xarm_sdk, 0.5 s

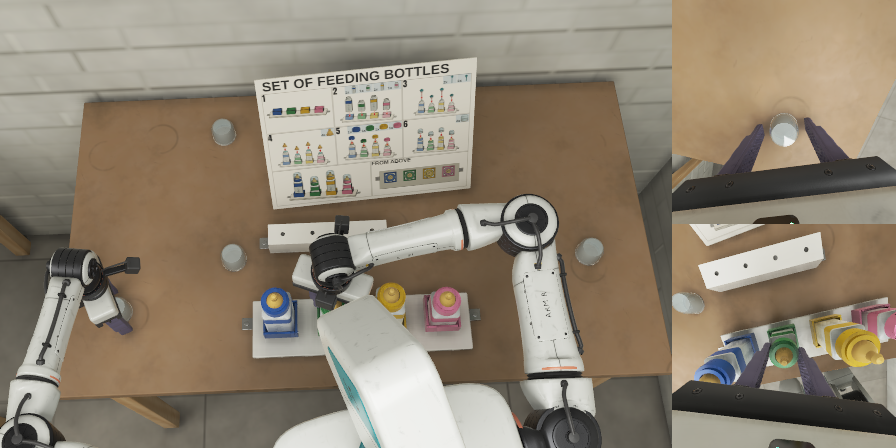R 380 18 113, 0 0 -100, -54 -84 -1, 49. L 497 433 18, -1 0 -100, -98 -22 1, 75. Base. Camera 0 84 1446, 37 -7 -93, -23 -97 -1
right.set_servo_cartesian([380.4, 17.6, 112.5, -179.7, -0.1, -32.5])
right.set_gripper_position(329)
left.set_servo_cartesian([496.7, 432.9, 18.1, 179.6, 0.0, -77.3])
left.set_gripper_position(498)
base.move(0.0, 0.0, 0.0)

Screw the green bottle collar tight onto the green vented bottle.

right.set_servo_cartesian([380.4, 17.5, 112.4, -179.8, 0.1, -60.7])
right.set_gripper_position(263)
left.set_servo_cartesian([496.7, 433.0, 18.1, 179.6, 0.0, -77.2])
